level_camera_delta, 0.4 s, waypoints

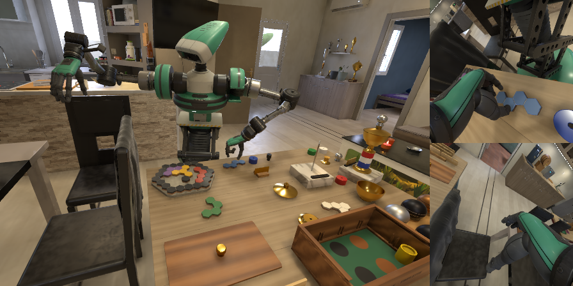R -521 180 775, 1 100 0, 1 0 -100, 96, tips 15 -12 123, 21 106 124, 4 106 125, -13 107 122, -28 104 102. L 120 493 927, 0 100 -2, 93 0 -37, 24, tips 15 -20 125, 15 -75 125, 7 -43 74, -10 -40 66, -22 -39 60. Base. Camera 551, 2 41 91, 100 -5 0

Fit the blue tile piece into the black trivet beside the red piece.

R500501499t500500500 L508506502501499500501t500499500i500500500m500500499l500500499 B500500500
